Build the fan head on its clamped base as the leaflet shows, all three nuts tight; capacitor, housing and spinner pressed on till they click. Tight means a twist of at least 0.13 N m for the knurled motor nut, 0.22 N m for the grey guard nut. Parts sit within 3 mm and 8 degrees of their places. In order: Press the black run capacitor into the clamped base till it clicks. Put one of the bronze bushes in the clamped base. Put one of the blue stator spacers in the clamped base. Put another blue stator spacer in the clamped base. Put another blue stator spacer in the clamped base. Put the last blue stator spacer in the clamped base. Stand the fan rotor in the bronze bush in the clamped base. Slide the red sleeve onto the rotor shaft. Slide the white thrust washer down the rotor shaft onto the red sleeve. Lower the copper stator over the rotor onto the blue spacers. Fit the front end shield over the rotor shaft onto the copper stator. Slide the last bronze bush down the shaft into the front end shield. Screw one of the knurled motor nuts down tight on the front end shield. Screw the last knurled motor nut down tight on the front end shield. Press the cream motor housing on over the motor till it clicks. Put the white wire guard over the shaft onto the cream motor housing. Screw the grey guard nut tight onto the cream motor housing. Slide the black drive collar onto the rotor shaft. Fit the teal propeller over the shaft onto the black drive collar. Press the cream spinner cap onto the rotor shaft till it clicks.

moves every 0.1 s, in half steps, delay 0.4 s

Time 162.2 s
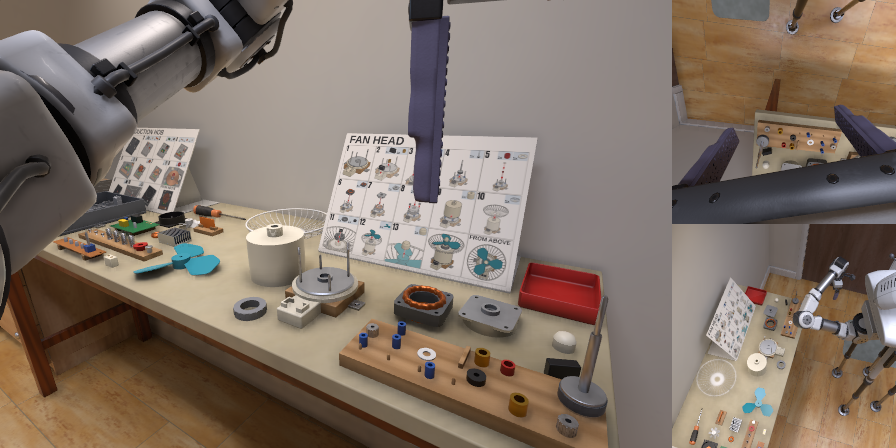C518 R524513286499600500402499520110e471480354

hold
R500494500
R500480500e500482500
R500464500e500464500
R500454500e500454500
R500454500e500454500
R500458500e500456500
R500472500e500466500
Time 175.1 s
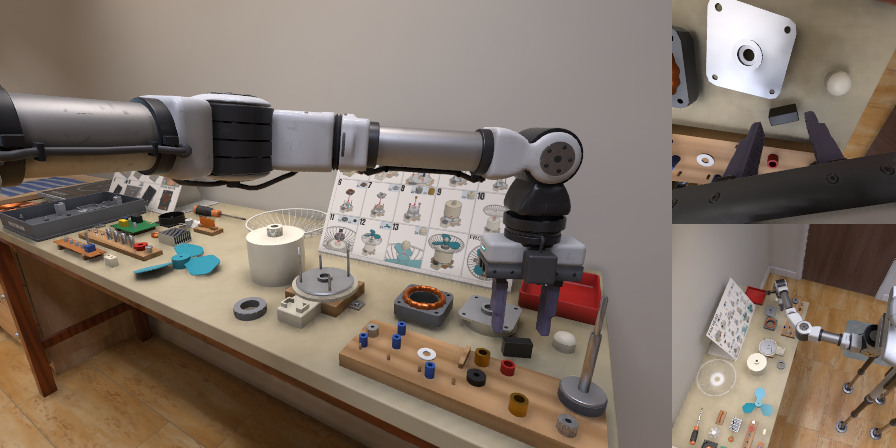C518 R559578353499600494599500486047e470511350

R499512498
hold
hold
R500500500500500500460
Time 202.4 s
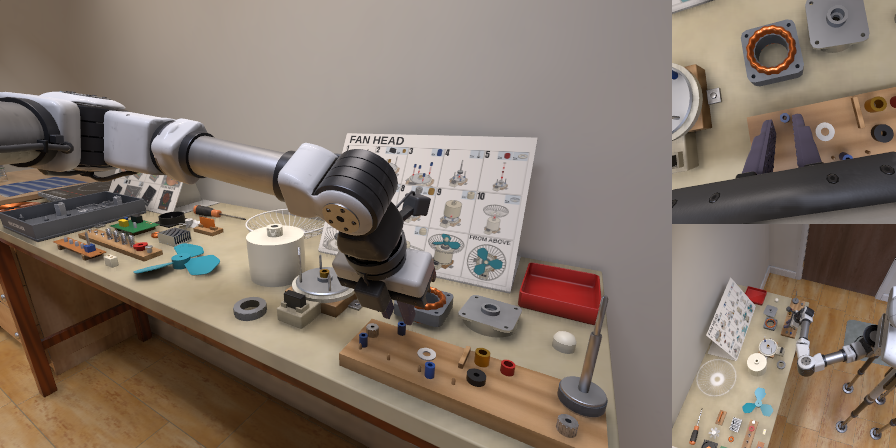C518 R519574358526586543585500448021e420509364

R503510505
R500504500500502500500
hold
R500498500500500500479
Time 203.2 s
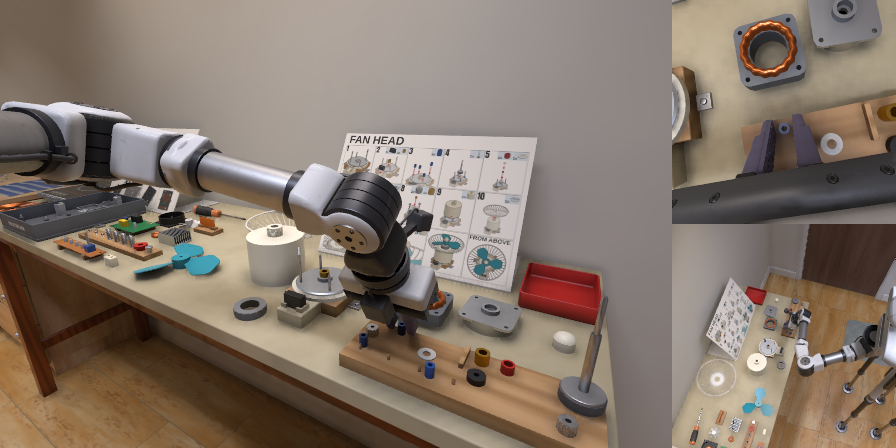C518 R521579360527587542585500447021e421512364

hold
hold
hold
R498484501
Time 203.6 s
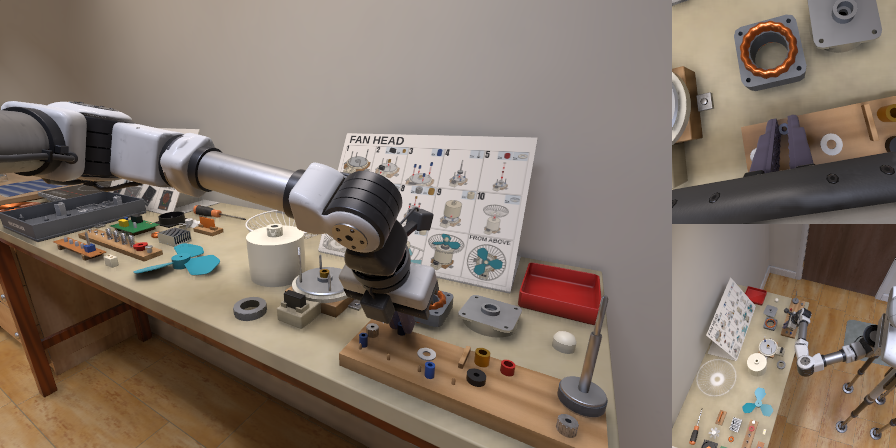C518 R521579360526587543585500448010e421512364

R494468506500502500500
R479462523500516500500
R462464542500530500500
R448468554500536500500
R445470558500538500500
R445472558500538500500
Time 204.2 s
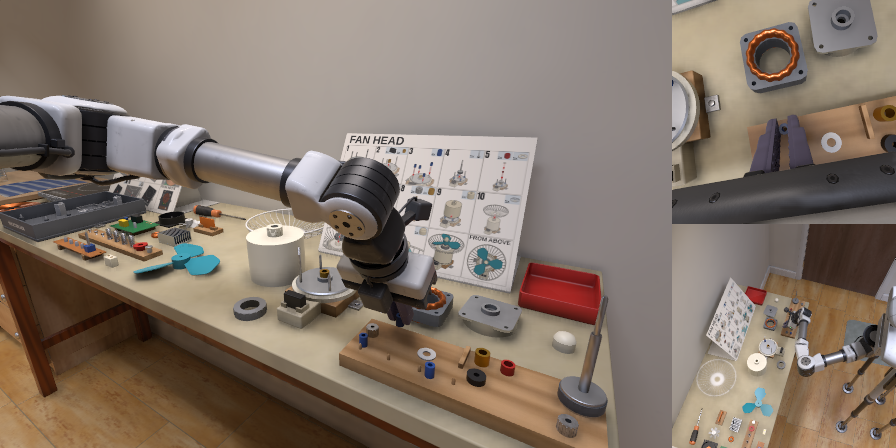C518 R520575361527587542584500446010e420510364

R445472558500538500500e416464474
R445472558500538500500
R444472559500538500500
R445474556500540500500
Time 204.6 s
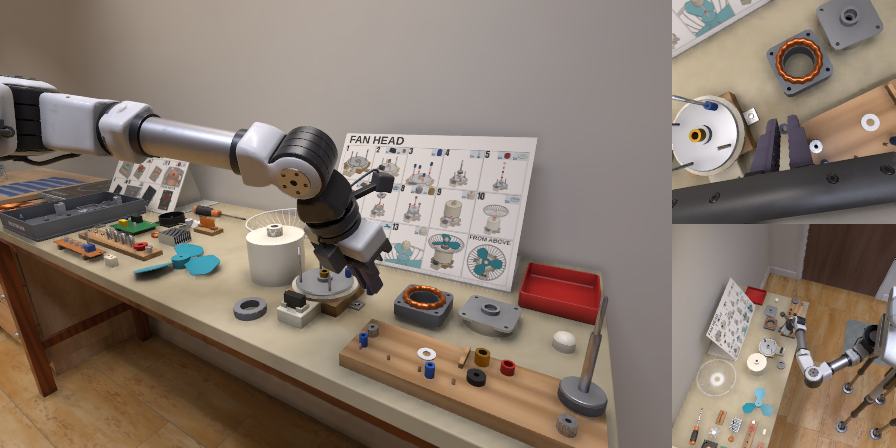C518 R509568372537587533567500426010e401503362

R446474555501540502500
R457482554501538502500
R468492553500536500500
R481508556500526500500
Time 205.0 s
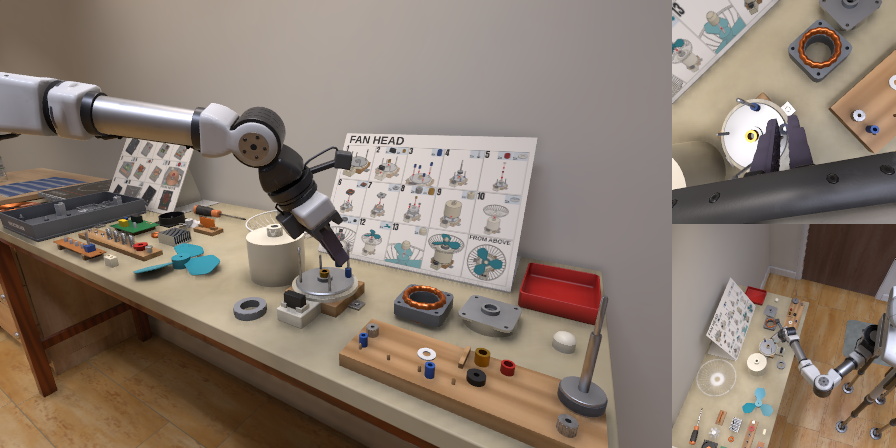C518 R497562385545587522544500410010e385497356

R492518559501514502500
R505522550
R510520534
R507512517
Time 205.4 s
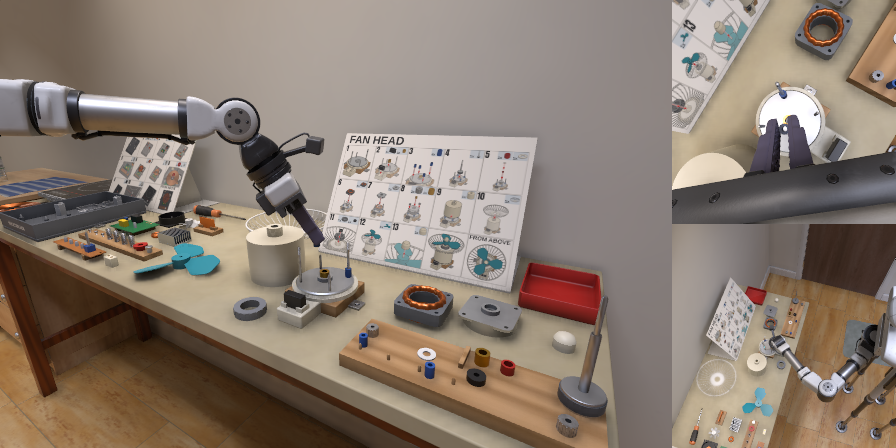C518 R489559396550586509518499402010e379499353

hold
hold
hold
R502512499
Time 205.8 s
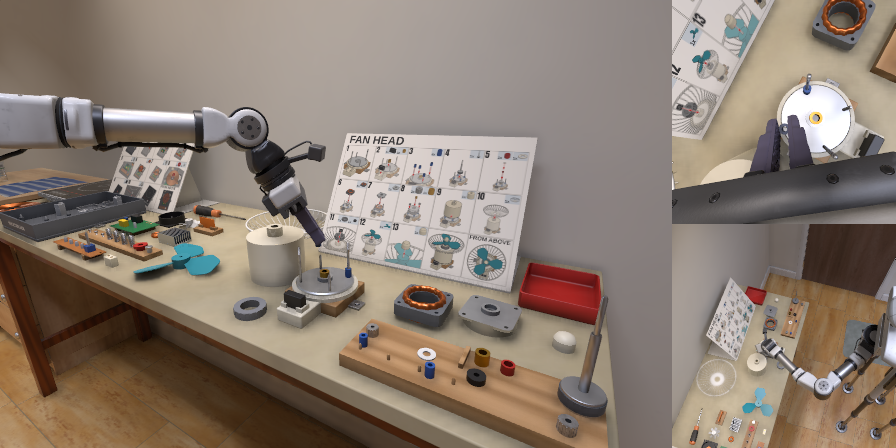C518 R490563405549587507514500401010e383504355

R502522499
R502522499
R500518500
R500514500
R500512500
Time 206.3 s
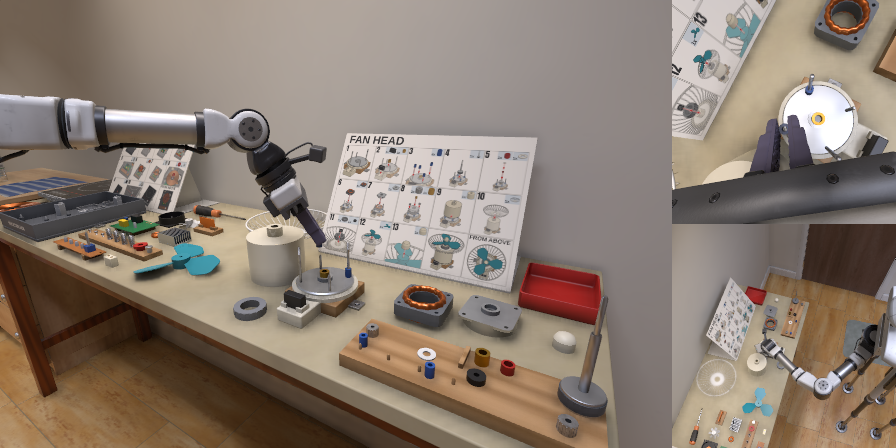C518 R490564406549587507514500401010e384504356

R500508500
hold
hold
hold
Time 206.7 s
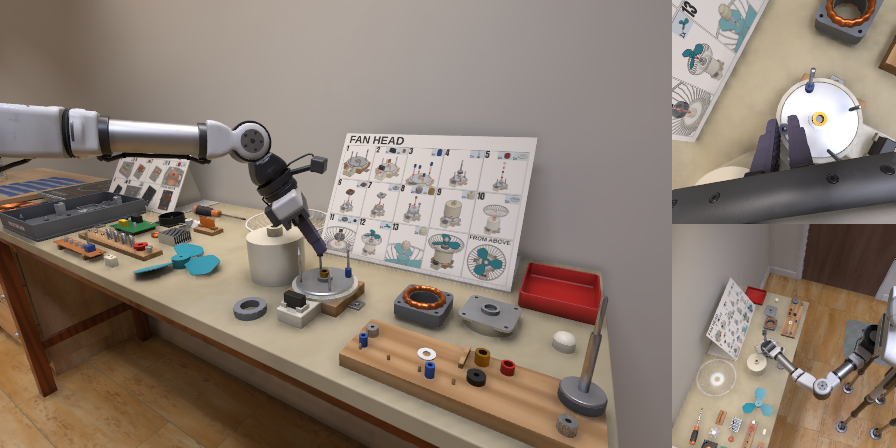C518 R490568405549587507514500401010e384506356

R500514500
R500526500
R500530500
R500524500
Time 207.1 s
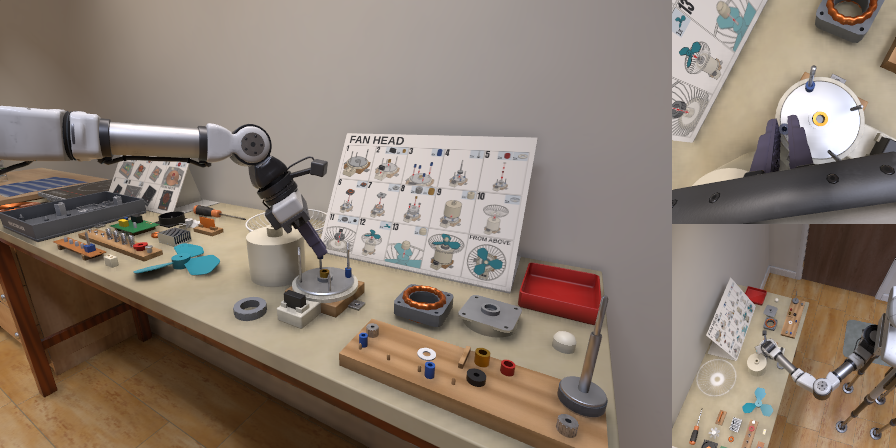C518 R490569405549587507514500401010e385507356

R500512500
R500504500
hold
hold
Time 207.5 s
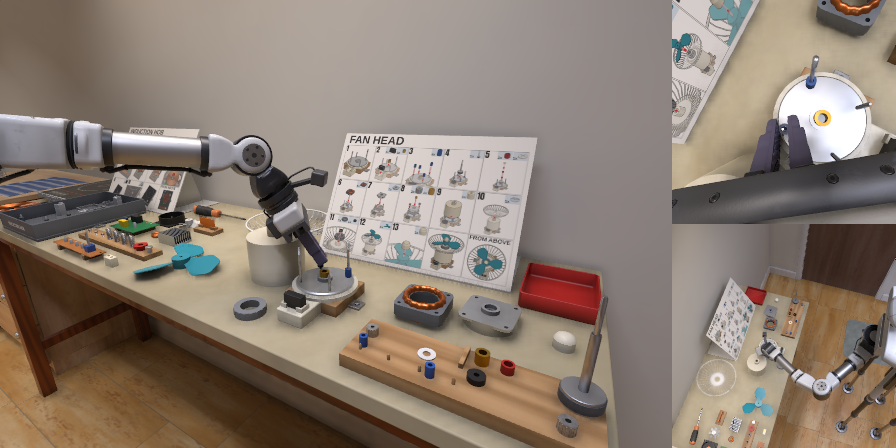C518 R490574405549587507514500401010e385509356

R500502500500500500510
hold
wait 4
R500490500
R500474500
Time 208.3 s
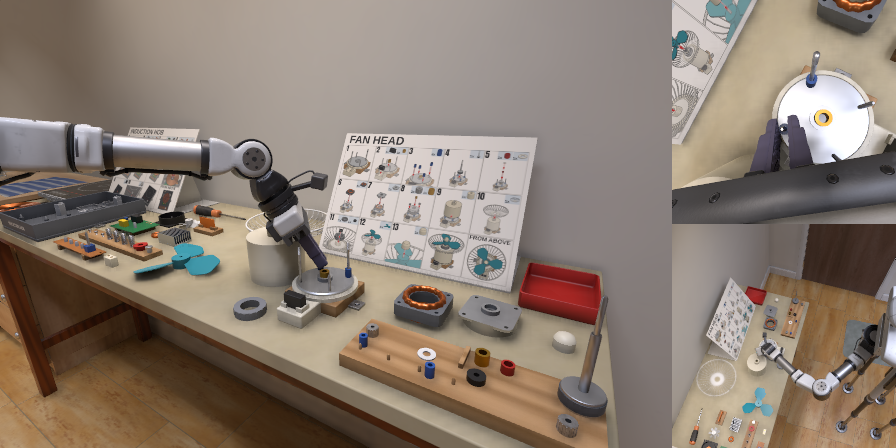C518 R490575405549587507515500401011e385510356

R503456494500498500500
R505442481500496500500
R509450463500486500500
R514470444499474498500
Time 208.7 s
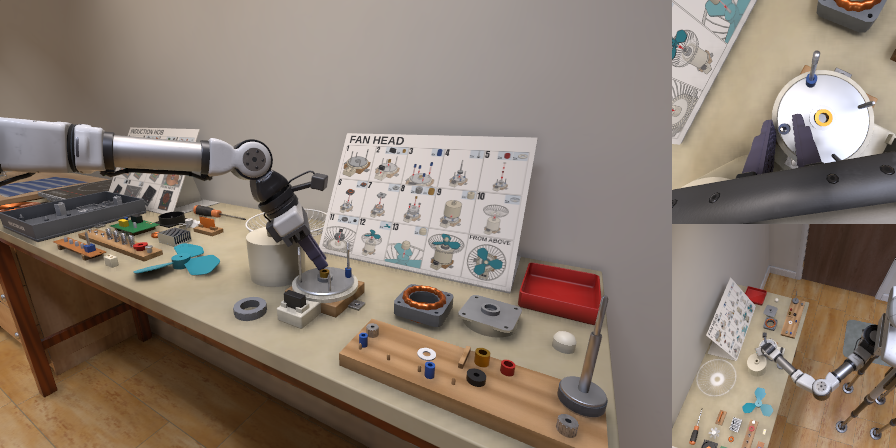C518 R490575405549587507514500401020e385510356

R520492429499466498500
R522506421500462500500e502468499
R522512417500462500500e509484504
R523514414497462499500e517494509
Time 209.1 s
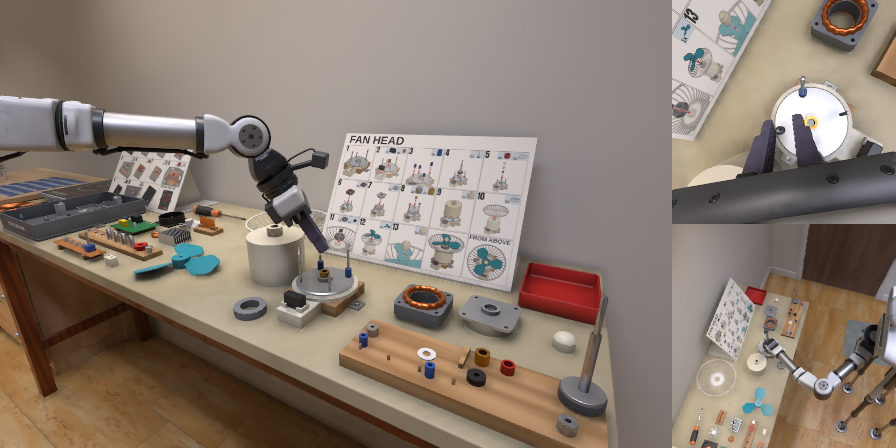C518 R491565401549587510519500402020e383503355

R522512412497462499500e528504514
R522514412500460500500
R521514415500460500500
R520514418499460498500
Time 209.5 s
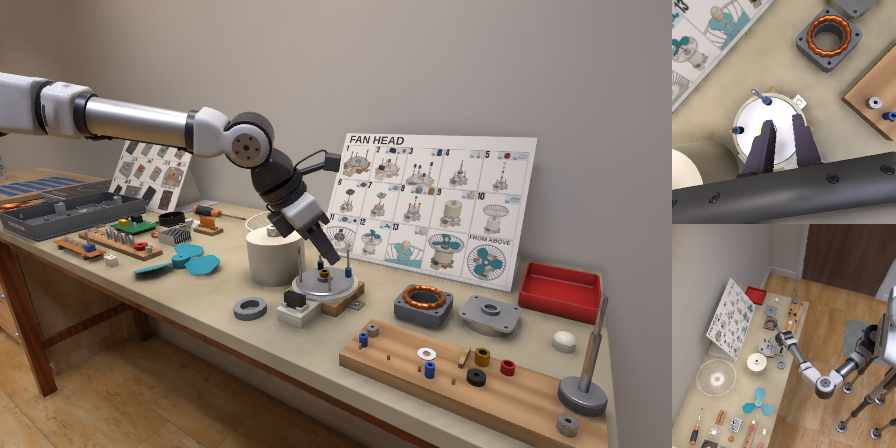C518 R495565385545587523544501410020e383496355

R518516426497462499500
R517516436498464501500
R515518453500472500500
R515522469500486500500
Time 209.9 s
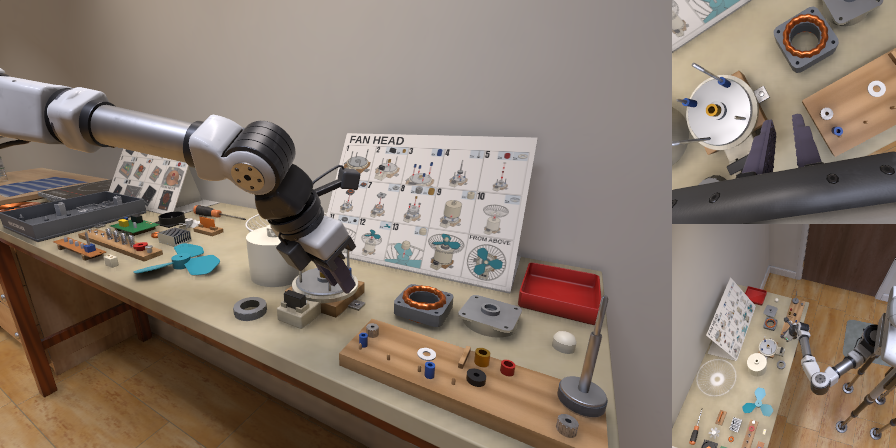C518 R500568367537586534568500427020e391499358

R511518482
hold
hold
R500500500
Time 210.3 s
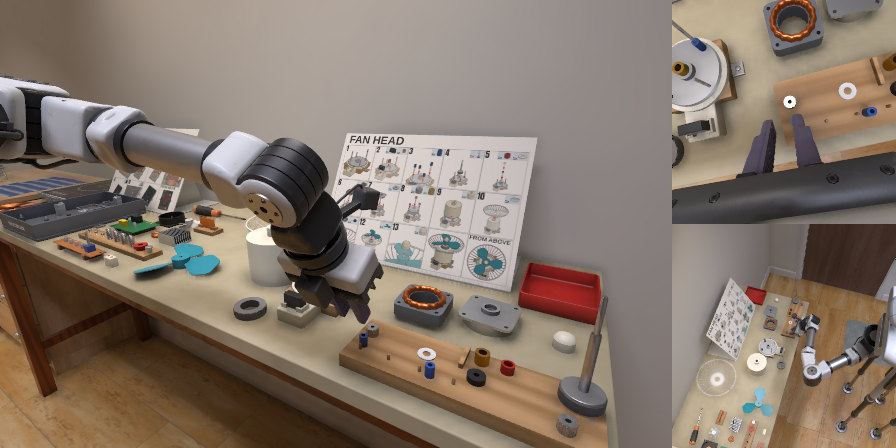C518 R504571353527586542584500446020e405505362

hold
R501506502
R503512505
R505518509
R506522510
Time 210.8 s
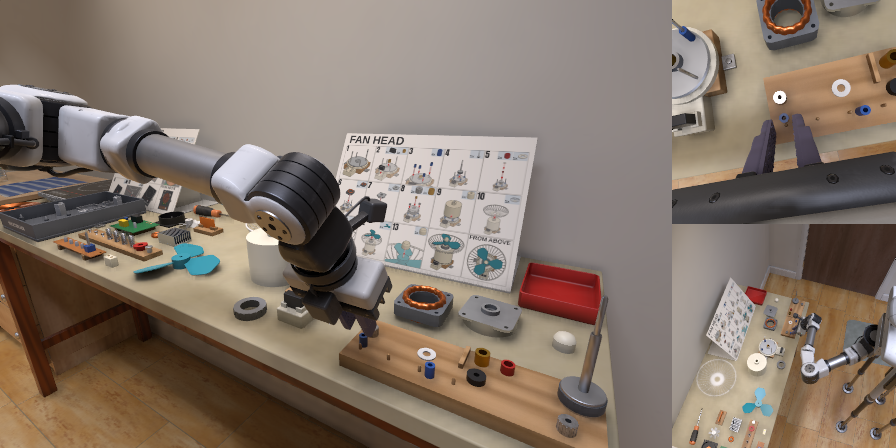C518 R505573351526587542585500447020e409507363

R506522510
R505518509
R504512507
hold
